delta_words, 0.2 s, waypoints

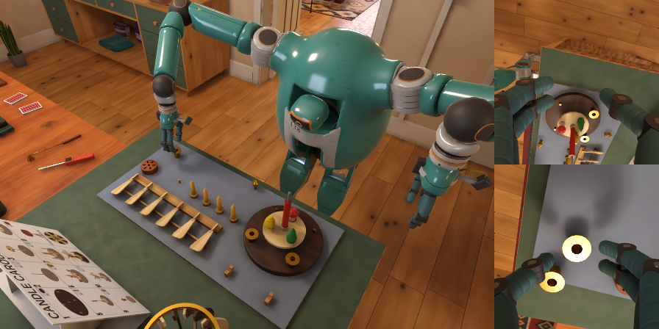R -260 776 913, 1 100 -1, -26 -1 -97, 48, tips 0 -33 145, 12 32 147, -12 32 146. L 358 544 426, 0 100 0, -43 0 -90, 50, tips 0 34 145, 12 -33 147, -12 -33 147. Base. Camera 850, 0 69 72, 100 0 0

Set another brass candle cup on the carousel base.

R down 15 away 2 tipaway 1 close 1t500500500i500501500m500500500 L right 0 open 1t500500500i500499500m500499500 B500500500
